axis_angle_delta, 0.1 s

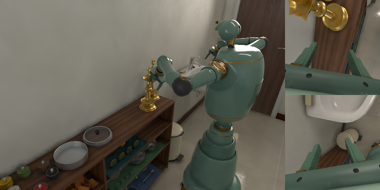R 357 -482 1076, 50 -2 -86, -81 -37 -46, 56. L 412 329 1078, 45 -19 -87, -88 3 -47, 70. Base. Camera -288 1342 1621, 55 -70 -45, -78 -63 2

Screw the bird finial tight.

done
